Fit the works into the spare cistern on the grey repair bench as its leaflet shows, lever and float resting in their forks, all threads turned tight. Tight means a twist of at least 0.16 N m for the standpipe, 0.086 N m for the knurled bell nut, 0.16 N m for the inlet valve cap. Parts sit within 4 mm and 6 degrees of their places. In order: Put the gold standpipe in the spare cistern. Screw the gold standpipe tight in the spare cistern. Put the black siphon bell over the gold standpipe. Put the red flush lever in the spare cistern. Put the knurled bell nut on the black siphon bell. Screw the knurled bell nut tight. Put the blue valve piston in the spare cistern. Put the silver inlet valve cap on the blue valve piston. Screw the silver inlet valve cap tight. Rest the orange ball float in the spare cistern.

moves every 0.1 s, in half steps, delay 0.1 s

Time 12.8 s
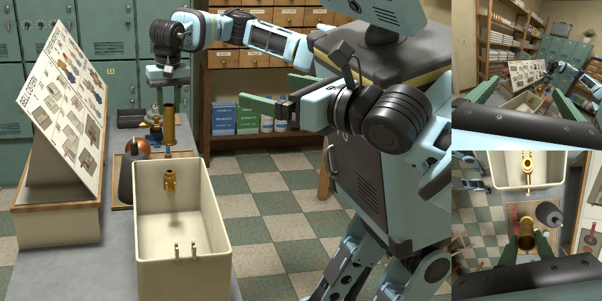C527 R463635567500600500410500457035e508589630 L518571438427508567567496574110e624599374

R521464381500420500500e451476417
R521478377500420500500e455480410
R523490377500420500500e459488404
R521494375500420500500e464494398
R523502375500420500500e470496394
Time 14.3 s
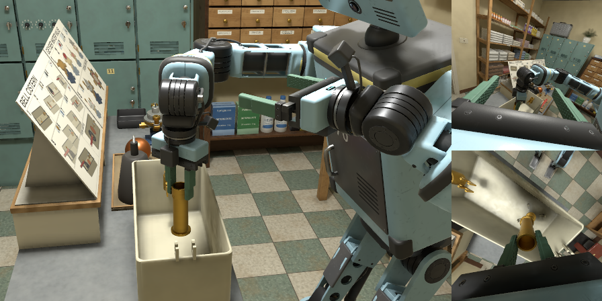C527 R480647473500600500588500453035e493594550 L518572438427508567567496574110e623599374

R501572486500490500500
R500550496
R498526500
hold
hold
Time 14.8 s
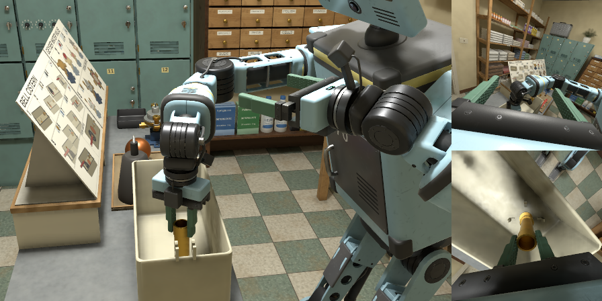C527 R481664469500600500593500464035e495603545 L518572438427508567567496574110e624599374

hold
hold
R498516500
R496534498
R498540498
R498532498
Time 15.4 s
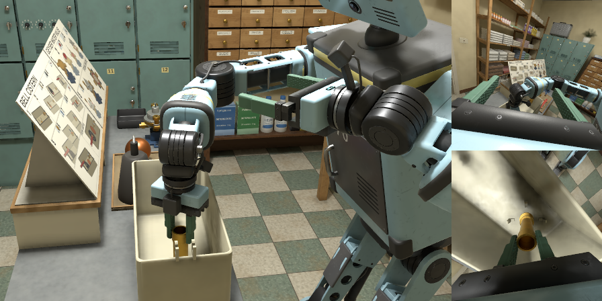C527 R480669469500600500593500463035e495605544 L518572438427508567567496574110e623599374

R498524500
R500518500
R500514500
R500516500
R500510500
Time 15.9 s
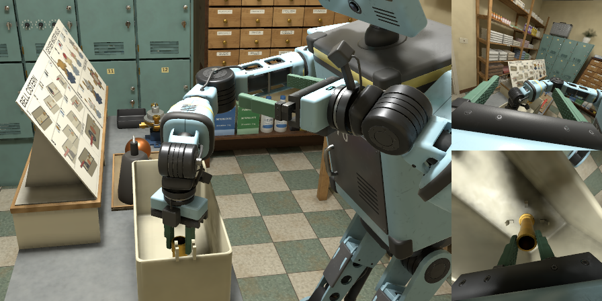C527 R480676469500600500593500463035e496609543 L518572438427508567567496574110e623599374

hold
hold
R500504500500548502500
R500504500500598502500
R500504500500618502500
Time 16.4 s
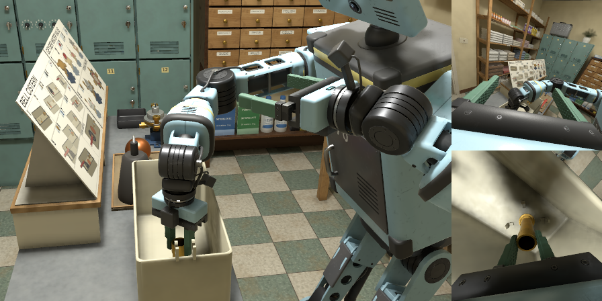C527 R480676469500600500582500442035e496609543 L518572438427508567567496574110e623599374

R500504500500620502500
R500504500500620502500
R500504500500620500500
R500504500500620500500
R500504500500620500500
